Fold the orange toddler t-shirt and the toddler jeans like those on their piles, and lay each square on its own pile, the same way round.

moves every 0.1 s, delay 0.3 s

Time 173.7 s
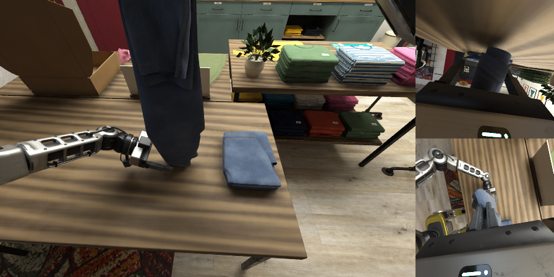C548 R479507334450587502505500600009e556503304 L473620336591541495505500600086e399559282 E500549

L500500500500500500496
hold
L500500500500500500496
hold
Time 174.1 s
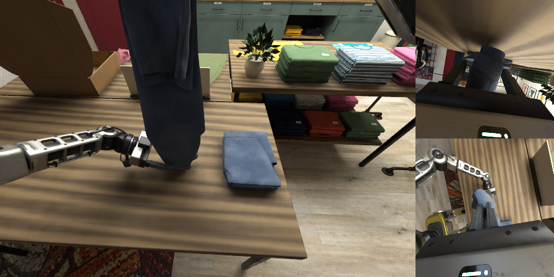C548 R479507334450587502505500600009e556503304 L473620336591541495505500600078e399559282 E500549

L500500500500500500496
hold
L500500500500500500496
hold
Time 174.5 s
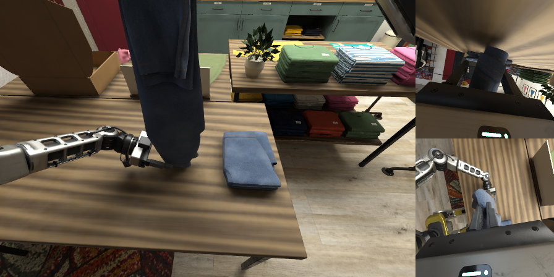C548 R479507334450587502505500600009e556503304 L473620336591541495505500600070e399559282 E500549

L500500500500500500496
hold
L500499500500500500496
hold
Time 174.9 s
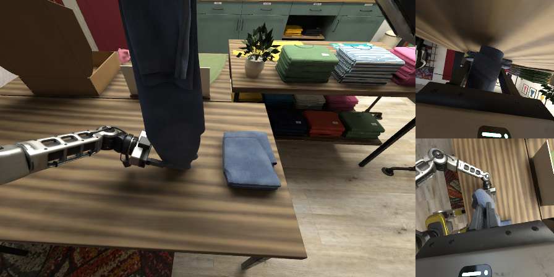C548 R479507334450587502505500600009e556503304 L473620336591541495505500600062e399559282 E500549

L500500500500500500496
hold
L500500500500500500496
hold
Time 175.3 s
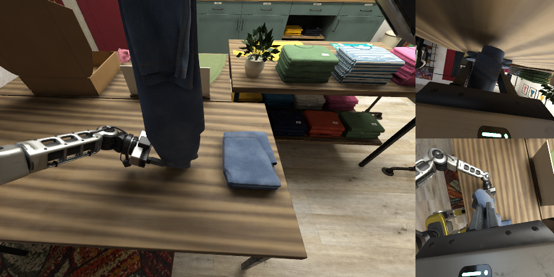C548 R479507334450587502505500600009e556503304 L473619336591541495505500600054e399559282 E500549

L500500500500500500496
hold
L500500499500500500496
hold
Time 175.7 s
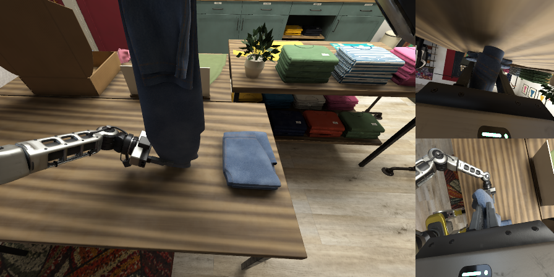C548 R479507334450587502505500600009e556503304 L473620336591541495505500600046e399559282 E500549

L500500500500500500496
hold
L500500500500500500496
hold
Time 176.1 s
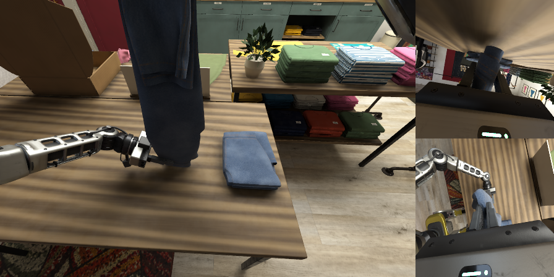C548 R479507334450587502505500600009e556503304 L473620336591541495505500600038e399559282 E500549

L500500500501500500496
hold
L500500500500500500496
hold
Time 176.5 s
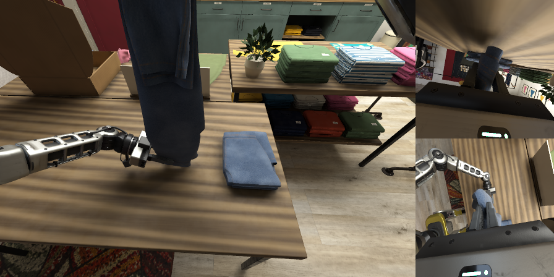C548 R479507334450587502505500600009e556503304 L473620336591541495505500600030e399559282 E500549

L500499500500500500496
hold
L500500500500500500496
hold
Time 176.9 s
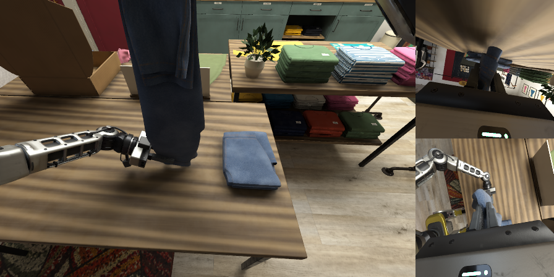C548 R479507334450587502505500600009e556503304 L473620336591541495505500600023e399559282 E500549

L500500500500500500496
hold
L500500500500500500497
hold
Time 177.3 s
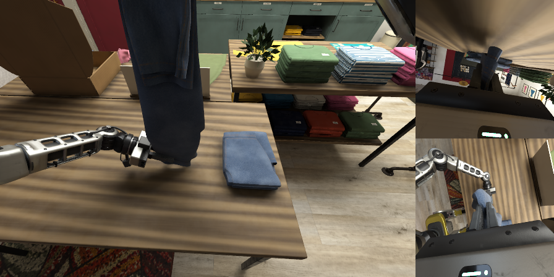C548 R479507334450587502505500600009e556503304 L473620336591541495505500600015e399559282 E500549

L500499501500500500497
hold
hold
L500500501
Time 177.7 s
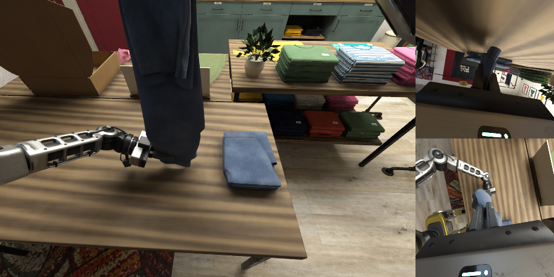C548 R479507334450587502505500600009e556503304 L473620336591541495505500600007e399559282 E500549

hold
L500499501500500500506
hold
L500500500
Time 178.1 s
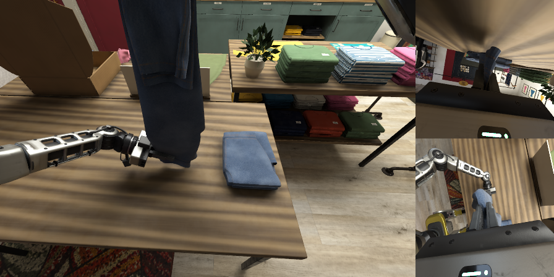C548 R479507334450587502505500600009e556503304 L473619337591541495505500600006e399559283 E500549

hold
hold
hold
hold
